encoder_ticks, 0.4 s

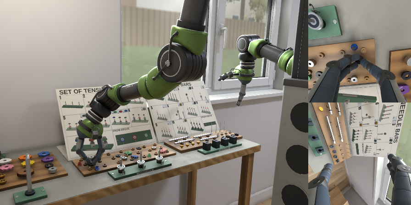R joints 5 -15 124 -5 -104 -5, 457 -266 256, 69 -8 -72, 72 4 69, 126, tips 0 -75 146, 12 74 147, -12 74 147. L joints 16 6 67 -42 -61 -99, 472 397 38, 0 0 -100, 18 98 0, 3, tips 0 10 146, 12 -9 147, -12 -10 147. Torso joints 814. Base. Camera -420 669 423, 84 -50 -19, -51 -86 2
2106,1872,3457,1994,863,1993,126,0,-75,146,12,74,147,-12,74,147,2226,2115,2815,1575,1356,924,3,0,10,146,12,-9,147,-12,-10,147,814,0,0,2048

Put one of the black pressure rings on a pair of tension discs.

2107,1871,3458,1994,864,1993,126,0,-75,146,12,74,147,-12,74,147,2195,2021,3015,1603,1255,873,0,0,4,143,12,-3,145,-12,-4,145,814,0,0,2048
